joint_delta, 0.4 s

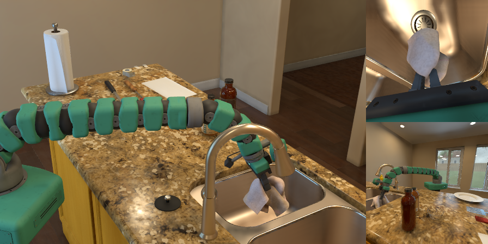R joints 68 29 2 1 0 22 -11, 324 -809 3, 13 -36 -92, 87 48 -6, 12. Torso joints 383. Camera -1020 -875 883, 87 23 -44, 26 -97 1

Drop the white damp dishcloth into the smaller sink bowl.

R498505501499501498499555
